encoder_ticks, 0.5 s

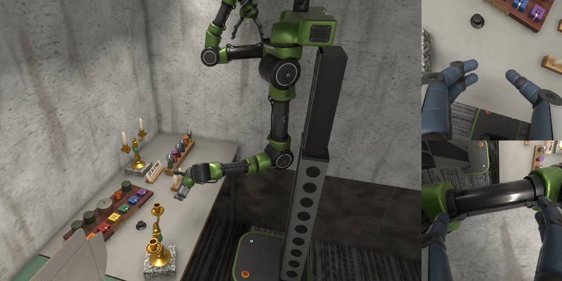R joints -3 75 131 -2 114 1, 269 -208 1615, 0 0 -100, 100 0 0, 126, tips 0 -75 146, 12 74 147, -12 74 147. L joints 30 -12 104 53 -81 58, 477 311 987, 53 4 -85, 22 -97 9, 41, tips 0 30 145, 12 -28 146, -12 -28 147. Torso joints 830. Base. Camera 48 1271 1854, 24 -84 -49, -96 -27 -1
2016,2906,3534,2026,3346,2064,126,0,-75,146,12,74,147,-12,74,147,2389,1908,3231,2652,1130,2711,41,0,30,145,12,-28,146,-12,-28,147,830,0,0,2048

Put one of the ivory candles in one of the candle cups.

2016,2906,3533,2026,3346,2063,126,0,-75,146,12,74,147,-12,74,147,2135,1911,3125,2709,1374,2583,41,0,29,145,12,-28,146,-12,-28,147,830,0,0,2048
